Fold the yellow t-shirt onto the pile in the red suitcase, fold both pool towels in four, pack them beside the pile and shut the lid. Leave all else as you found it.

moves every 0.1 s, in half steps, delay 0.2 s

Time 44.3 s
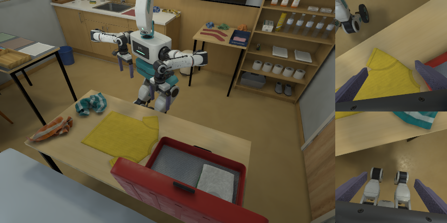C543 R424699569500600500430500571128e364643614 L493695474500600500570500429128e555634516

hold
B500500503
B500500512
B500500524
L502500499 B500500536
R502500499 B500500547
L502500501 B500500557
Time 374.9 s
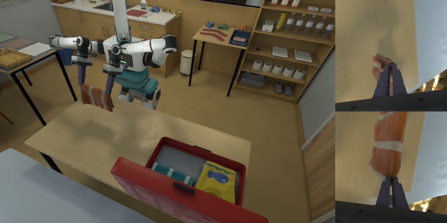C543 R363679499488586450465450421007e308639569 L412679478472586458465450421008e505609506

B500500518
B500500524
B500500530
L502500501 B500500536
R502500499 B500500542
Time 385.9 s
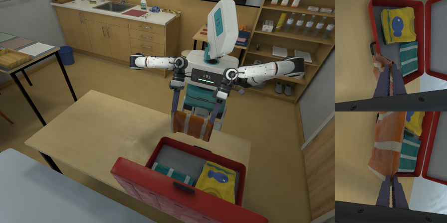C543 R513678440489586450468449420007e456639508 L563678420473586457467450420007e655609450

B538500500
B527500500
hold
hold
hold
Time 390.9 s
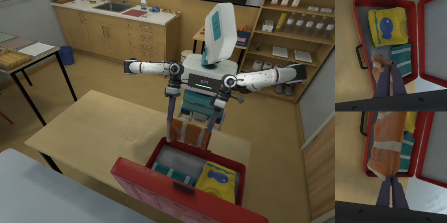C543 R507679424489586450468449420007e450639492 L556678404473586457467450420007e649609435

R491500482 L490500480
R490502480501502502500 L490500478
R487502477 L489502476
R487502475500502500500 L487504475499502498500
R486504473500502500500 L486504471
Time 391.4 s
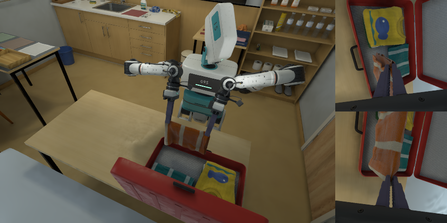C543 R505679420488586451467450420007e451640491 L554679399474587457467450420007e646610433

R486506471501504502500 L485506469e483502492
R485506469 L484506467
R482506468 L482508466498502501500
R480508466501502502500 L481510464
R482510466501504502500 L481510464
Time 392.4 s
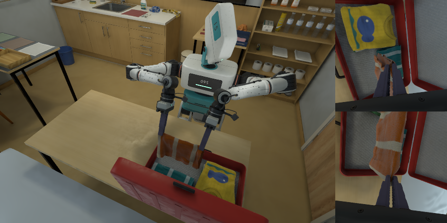C543 R496683402485587453465451420007e454643485 L545683381474587458465451420007e635616426

R485520469502502501500 L487520468501500498500
R486522471 L488522472
R487524475500500500500 L489522474
R489522476e505502495 L489522476500500500500
R490520478502500499500e506504492 L490522478
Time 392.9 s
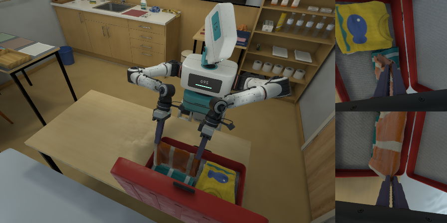C543 R491689393484587454465452420007e456646481 L540689371475588459465452420007e628619422

R491518482e506506492 L493520481
R493520483e504510493 L494518485
R494518487 L494516487499500498500
R493516490 L494514487
R493514490 L495514489
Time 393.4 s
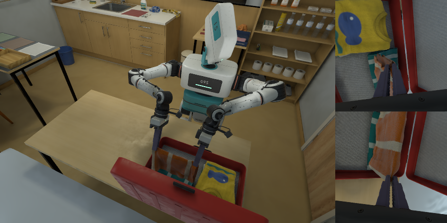C543 R489695387485588455465453419007e458648479 L538695366476588459465452419007e624623420

R495512491 L495512491500500500500
R496510493502502499500 L496512493
R496510493 L496510495
L499506496
hold
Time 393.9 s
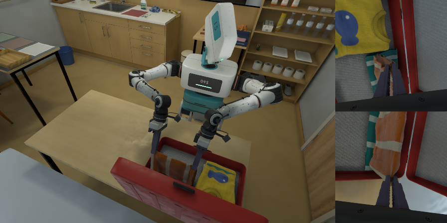C543 R488698385485588456464453419007e458650478 L536699364476588459465453419007e621626418

hold
R500500500
hold
hold
hold
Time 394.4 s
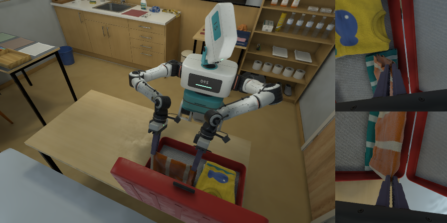C543 R487699384485588456464453419007e459651478 L536699363476588459465453419007e621626418

hold
hold
hold
hold
hold
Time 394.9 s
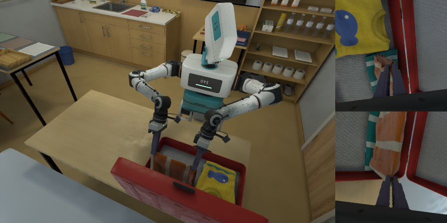C543 R487699384485588456464453419007e459651478 L536699363476588459465453419007e621626418

hold
hold
hold
hold
hold
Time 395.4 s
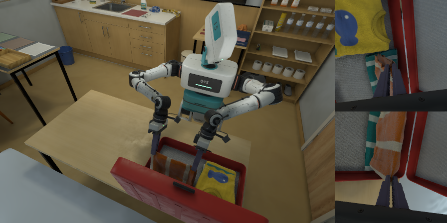C543 R488699384485588456464453419007e459651478 L536699363476588459465453419007e621626418

hold
R501502502 L501502502502500499500
R501504504
R501506504 L503504503
R501506504502500499500 L504506505
R502506506 L504506505501500498500
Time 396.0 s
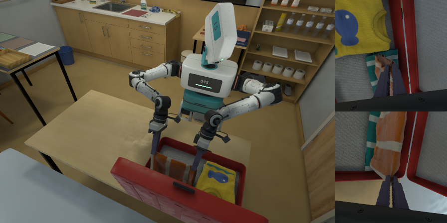C543 R488699385485588456464453419007e458651478 L536699364476588460465453419007e621627418

R502506508 L504506505
R503508510502500499500 L502506508502500499500
R505508509 L505508509502500499500
R505510511 L505510511
R504512513502502499500 L506512513502500499500e503496503
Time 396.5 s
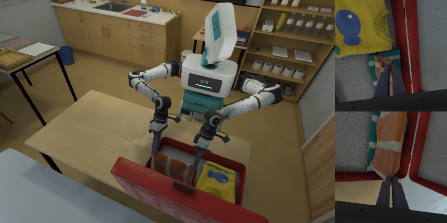C543 R488701386485589457465454419007e458652478 L537701365477589460465454418007e622627418

R504514515504500499500 L506512515504500499500e503496503
R507514517506500498500 L507512517503500497500
R510516520506500498500 L510514520505500496500
R511518524506500498500 L511518526508500498500
R513520530508500498500 L514520529508500498500
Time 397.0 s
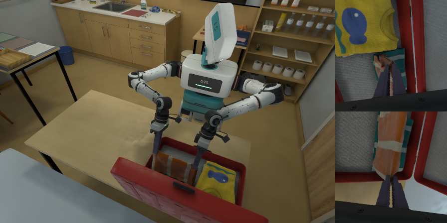C543 R490705390486590459464457417007e457653479 L539704369478590462464457417007e623626418

R514522535509500495500 L516522535509500495500
R515524537509502495500e492502508 L517524537509500495500
R515526539510502497500 L517526539509500495500
R517528539510500497500 L517528539509500495500e506500500
R517530537511500495500 L517530537511500495500e504502499
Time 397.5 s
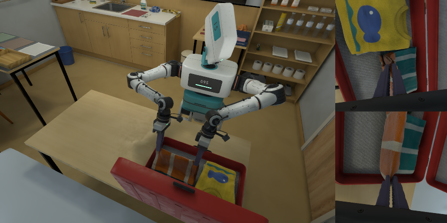C543 R494710399488593465463463415007e455655481 L542710377481593469463464414007e625627418

R514530535513500494500 L516530535513500494500e503506497
R514532535515500494500 L516532535513500494500
R514534535515500496500 L514532535513500494500
R514532534513500496500 L514532534513502494500
R513530530513500494500 L513532532513502494500
